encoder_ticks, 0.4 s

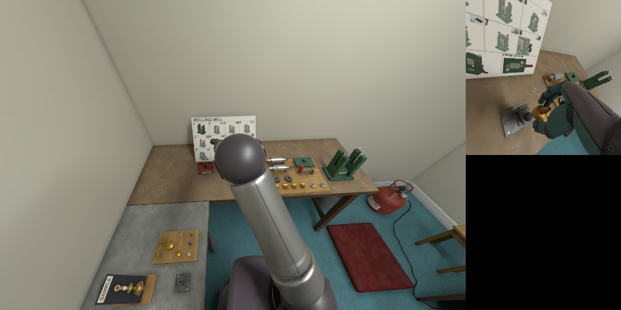R joints -46 44 -21 88 -32 41 93, 585 209 960, -1 0 -100, 79 -62 -1, 34, tips 16 22 125, 24 71 125, 6 71 125, -10 41 64, -22 40 58. Torso joints 724. Base. Camera 22 166 1611, 70 9 -71, 13 -99 0
1524,2553,1812,3051,1689,2513,3110,34,16,22,125,24,71,125,6,71,125,-10,41,64,-22,40,58,724,0,0,2048

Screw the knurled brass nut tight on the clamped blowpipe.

1812,2462,2069,3183,1562,2166,2621,34,15,23,125,24,71,125,6,72,125,-10,41,66,-22,40,58,724,0,0,2048
